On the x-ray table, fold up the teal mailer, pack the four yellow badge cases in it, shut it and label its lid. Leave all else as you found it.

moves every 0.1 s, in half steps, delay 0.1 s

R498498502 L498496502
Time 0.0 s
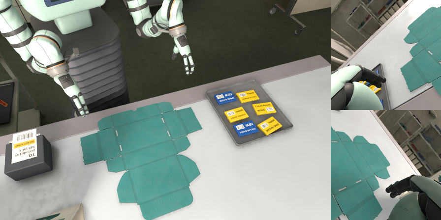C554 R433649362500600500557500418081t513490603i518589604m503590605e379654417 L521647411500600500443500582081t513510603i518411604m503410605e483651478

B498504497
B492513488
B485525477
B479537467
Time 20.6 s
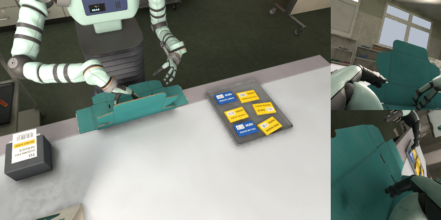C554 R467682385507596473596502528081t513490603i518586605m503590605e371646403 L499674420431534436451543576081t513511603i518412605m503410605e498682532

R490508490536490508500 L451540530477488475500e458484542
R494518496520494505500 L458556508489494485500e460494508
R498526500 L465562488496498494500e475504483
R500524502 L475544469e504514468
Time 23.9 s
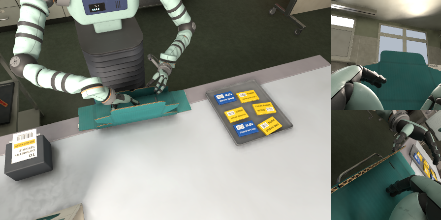C554 R465687383504600494594498534081t513492603i518589604m504591605e375643401 L493671396441534427454560565081t518509603i518412605m503410605e535672511

Lt497496501
Rm500493502 Lt495497501
L498500498t494497501
Rm500492502 Lt493497500
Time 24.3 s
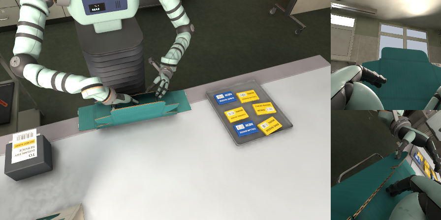C554 R465687383504600494594498534081t513492603i518589604m504591605e375643401 L493672394441534427454560566081t518508603i518412605m503410605e534673510

Lt492497500
Rm499492502 Lt492497500
Lt491497500
Rm499491502
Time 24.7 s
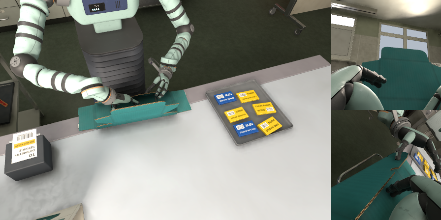C554 R465687383504600494594498534081t513492603i518589604m504591605e375643401 L493672394441534427454560566081t516507603i518412605m503410605e534673510

Lt491497500
Rt503502500
Lt492497500
Rm500490502 Lt492497500
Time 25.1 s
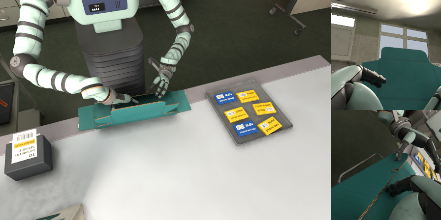C554 R465687383504600494594498535081t513492602i518589604m503591605e375643401 L493672394441534427454560565081t514507603i518412605m503410605e534673509

hold
hold
Rt503502501
Rm500489502 L500496506
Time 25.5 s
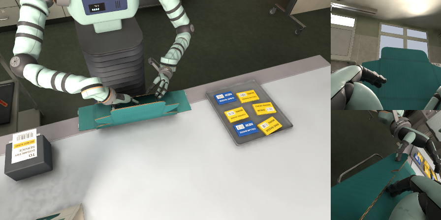C554 R465687383504600494594498535081t513492602i518589604m504591605e375643401 L493672394441534427454560565081t513506603i518412605m503410605e534673509

L493488520
L486484537
L482488551
L485498553t498499500e485506553
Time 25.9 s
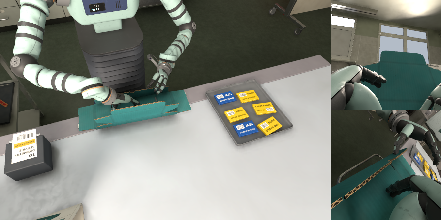C554 R466687383504600494594498535081t513491603i518589604m504590605e375644401 L492670400441534427454560565081t508505603i518412605m503410605e536671512

Rm499489502 L500512546502500500500t501499500e473512557
L520520537504496502500t503502501e471508555
L541522526504494504500t505505500e474504547
L551524518506494504500t504505500e476504539
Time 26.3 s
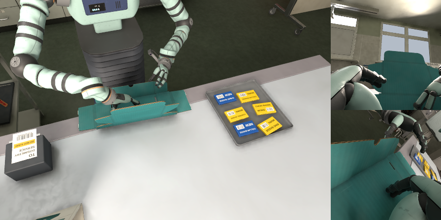C554 R466687383504600494594498535081t513491603i518589604m504590605e375643401 L496674410442535426451558565081t510507604i518412605m503410605e532672527

L553526515506494502500e476506533
L549522514506492502500t501502500e477506527
L539518512506494502500t501501500
L526510507504496502500
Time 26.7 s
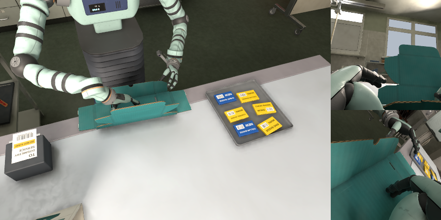C554 R466687383504600494594498535081t513491603i518589604m503590605e375644401 L506679413445537425447554566081t512510603i518412605m503410605e528673532

L512504503
Rt503502500 L502500500
hold
Rm499488502
hold
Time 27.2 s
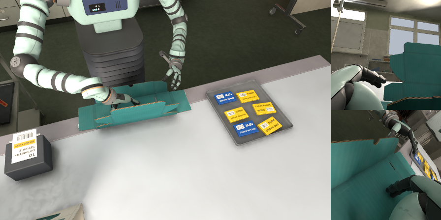C554 R466687383504600494594498535081t513492602i518589604m503590605e375644401 L508680414445537425446553566081t513511603i518412605m503410605e527673534

hold
L498500496
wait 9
Rm500487503
hold
hold
hold
hold
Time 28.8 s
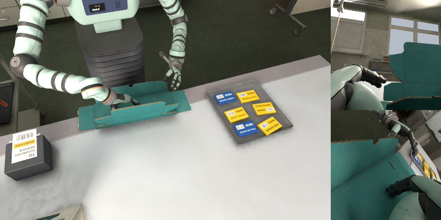C554 R466687383505600494594498535081t514492602i518589604m504590606e375644401 L508680413445537425446553566081t513511603i518412605m503410605e527673533

Rm499488501
hold
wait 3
Rt502502500m500492502
Rm500494502
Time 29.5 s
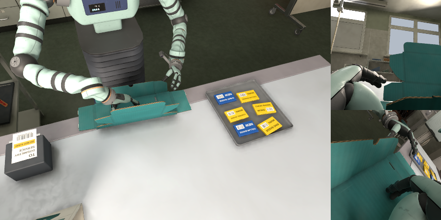C554 R466687383505600494594498534081t514492602i518589604m503584605e375644401 L508680413445537425446553566081t513511603i518412605m503410605e527673533

Rt501501500m500496502
Rm500497502
Rm500498502
Rm500499502
Rm500501502
Rm500502501
Rt500501500m500503501
Rm500503501
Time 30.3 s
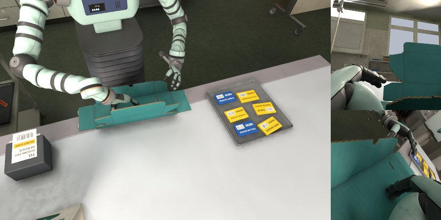C554 R465687383505600494594497534081t514493602i518589604m503585606e375644401 L508680413445537425446553566081t513511603i518412605m503410605e527673533

Rm500504500
Rm500505500
Rm500506500
Rm500506500 L504498494500502500500
Rm500507500 L511498484500506500500
Rm500508500 L517496471500510500500e510504468
L522494461500512500500e514504457
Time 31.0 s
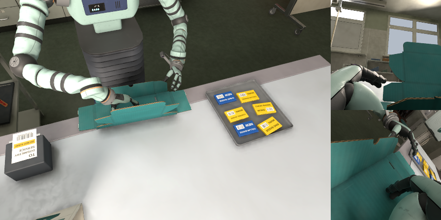C554 R465687383505600494594498534081t514494602i518589604m503586606e375644401 L509680411443537427449553567081t513511603i518412605m503410605e528674529

Rm500509500 L518488457500508500500e528496451
Rt499500500m500509499 L512480455
L498478454
L484480455500500500500
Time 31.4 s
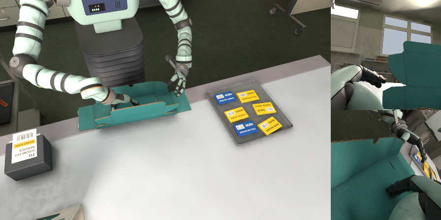C554 R465687383504600494594498534081t514494602i518589604m503591605e375644401 L512677402439537430452553570081t513512603i518412605m503410605e534673521

L474482461t500497501
Rm501501500 L464486466e530476451
Rm501500501 L455492476t500497501
Rm501499501 L451498486t501497501
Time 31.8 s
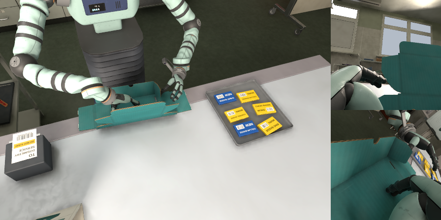C554 R465687383503600494594499534081t514493602i518589604m503594605e375643401 L507674393439537430452553570081t512512603i518412605m503410605e543667510

Rm501498501 L450504498
L449508510
Rm501497501 L457508516
Rm501496501 L469508517
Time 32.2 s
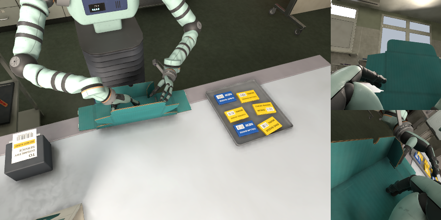C554 R465687383503600494594499534081t514493602i518589604m503594605e375643401 L496675392440537430452553570081t512509604i518412605m503410605e542667505

Rm501495501 L481506511t501501500
Rm501494501 Lt501502500
Rm501494502
Rm501493502 Lt501502499
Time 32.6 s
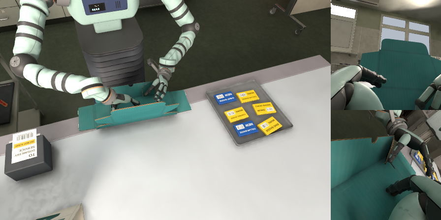C554 R465687383503600494594499534081t514493602i518589604m503593604e375643401 L492676395439537430452553570081t513509604i518412605m503410605e540669507

Lt501503499
Rt499501500m501492502
Rm501491502 L510494494
L527488487t500502499
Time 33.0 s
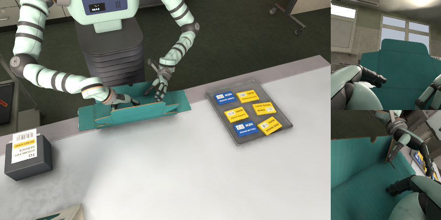C554 R465687383504600494594499534081t514493602i518589604m503593604e375643401 L492676395439537430452553570081t514510603i518412605m503410605e540669507

Rm501490502 L549486488
Rt498502501m501489502 L566488491t499501499
L575496490508502504500t499500500
Rm501488503 L577506482518504509500t500499501
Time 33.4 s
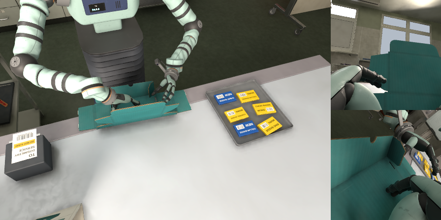C554 R466687383504600494594498534081t513492602i518589604m503592604e375643401 L504674392439537430452552570081t513512602i518412605m503410605e546664507

L574512465527506513500t500499501
L570516449535508516500
Rm501488502 L559522435541510512500
Rm501487502 L546524424544512506500
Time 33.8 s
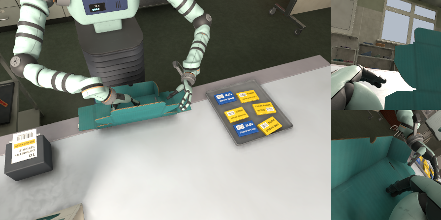C554 R466687383504600494594498534081t513492602i518589604m503592605e375643401 L518677385432543441452534581081t513511603i518412605m503410605e554653499

L536522416542512502500
Rm501487502 L528522413538512498500e476450381
Rm501486502 L501520436526510497500e464476408
L472516467514506497500e473488445
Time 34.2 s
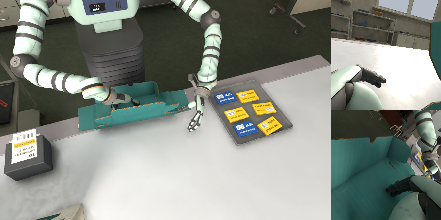C554 R466687383504600494594498534081t513492602i518589604m503592605e375643401 L527683368425555464460505591081t513511603i518412605m503410605e555638474

L462504496504504498500
Rm501486502 L469494523500502504500
Rt498502500 L474486535496504510500
L472482535493508512500
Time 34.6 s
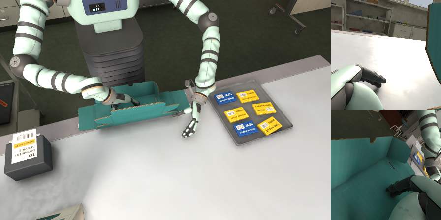C554 R466687383504600494594498534081t513492603i518589604m503589605e375643401 L521685366423557470463500593081t513510603i518412605m503410605e554636470

L467484530495508514500
Rt498502500 L459484526495508516500
Rm501492502 L453488518495508516500t501503499
L450492508495508516500
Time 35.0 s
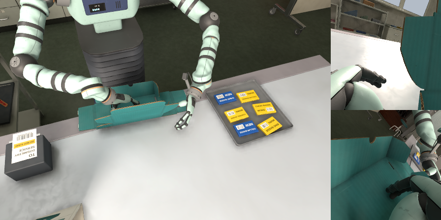C554 R466687383505600494594498534081t513493602i518589604m504586605e375644401 L514682373416547472468500595081t512509604i518412605m503410605e555640476

Rm501493502 L450496496495506516500
Rm501494502 L451500486495502514500
Rt499501500 L457506476498500510500
Rm501495501 L461508468
